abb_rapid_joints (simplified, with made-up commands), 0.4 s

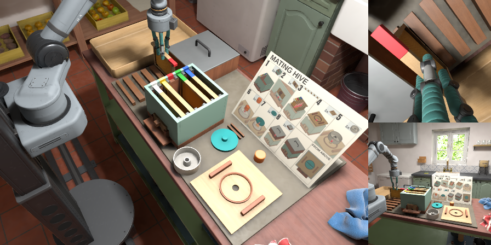R joints -57 54 43 81 -18 65 75, 582 154 152, 0 0 -100, -100 -1 0, 27. Torso joints 808. Camera 85 -747 942, 35 52 -78, 83 -56 0
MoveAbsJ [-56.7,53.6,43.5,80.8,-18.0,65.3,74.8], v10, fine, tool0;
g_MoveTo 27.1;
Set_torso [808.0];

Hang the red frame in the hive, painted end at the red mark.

MoveAbsJ [-48.4,47.1,33.1,81.8,-21.6,76.9,44.3], v200, fine, tool0;
g_MoveTo 0.0;
